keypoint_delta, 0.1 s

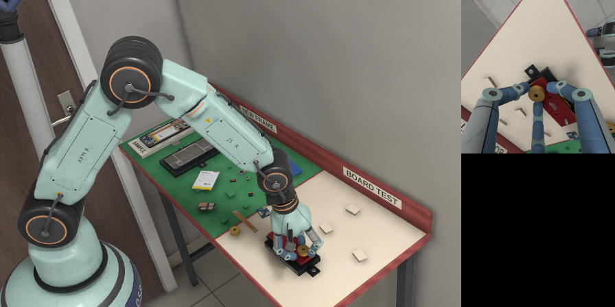R 8 901 805, 14 99 1, -81 11 57, 33, tips 0 -24 146, 21 12 146, -21 12 147. Base. Camera 959, -11 59 80, 98 18 0

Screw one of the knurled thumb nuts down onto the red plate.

R514500502480506515473498480t500500500i499499500m501499500 B500500500
